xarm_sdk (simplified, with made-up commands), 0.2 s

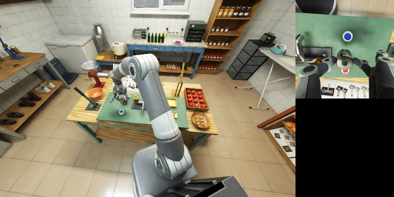R 659 159 189, 1 3 -100, 42 91 3, 47, tips 0 -37 176, 30 103 174, 0 34 178, -30 98 175. Base. Head -19 49. Camera 14 131 896, 62 -21 -75, -33 -94 0
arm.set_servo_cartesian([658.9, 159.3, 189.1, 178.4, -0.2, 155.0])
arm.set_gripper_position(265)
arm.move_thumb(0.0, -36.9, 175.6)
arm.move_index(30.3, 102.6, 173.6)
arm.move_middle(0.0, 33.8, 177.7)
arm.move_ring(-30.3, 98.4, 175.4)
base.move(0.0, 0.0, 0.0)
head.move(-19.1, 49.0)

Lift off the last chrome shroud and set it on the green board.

arm.set_servo_cartesian([661.8, 170.2, 143.9, 178.0, 0.1, 155.0])
arm.set_gripper_position(181)
arm.move_thumb(0.0, -26.6, 172.9)
arm.move_index(30.3, 107.9, 170.0)
arm.move_middle(0.0, 15.9, 172.7)
arm.move_ring(-30.3, 98.3, 175.5)
base.move(0.1, 0.0, 0.0)
head.move(-19.0, 49.1)
